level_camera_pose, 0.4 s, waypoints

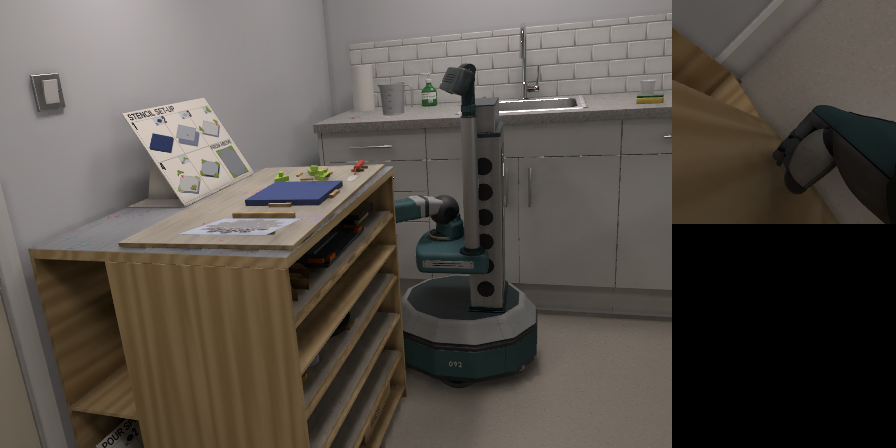R -157 1111 2031, -53 46 -71, -33 66 67, 0, tips 21 44 80, 17 46 124, 6 44 75. Base. Camera 1227, -3 28 96, 100 9 0
R461778758447546429467566567000t500500500i500500500m500500500 B500500500

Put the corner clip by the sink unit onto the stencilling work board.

R465776771457560433451547573000t501500500i499501501m499500500
